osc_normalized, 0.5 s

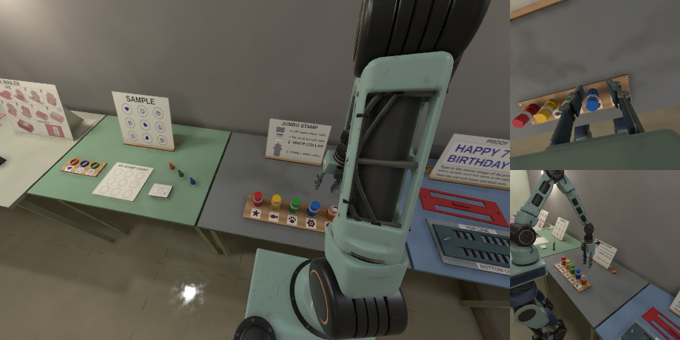R 415 -60 136, 0 0 -100, 0 -100 0, 52. Base. Camera -9 149 772, 57 11 -81, 19 -98 0

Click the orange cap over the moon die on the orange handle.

[0.633, -0.254, -0.113, 0.000, 0.000, 0.000, 0.24, 0.000, 0.000, 0.000]
